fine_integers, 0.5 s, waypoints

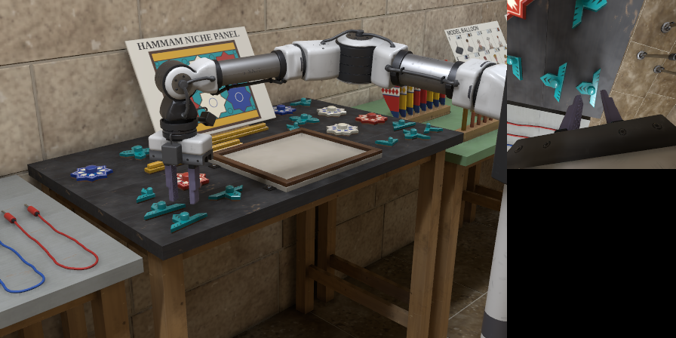R 554 544 61, 0 0 -100, -65 -76 0, 33. Base. Camera -509 761 504, 89 -30 -34, -33 -94 -2
55408,54361,6098,29469,-10798,-35,3342,0,0,0

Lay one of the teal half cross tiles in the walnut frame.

55395,54590,2546,29452,-10900,2,3342,1,0,-1
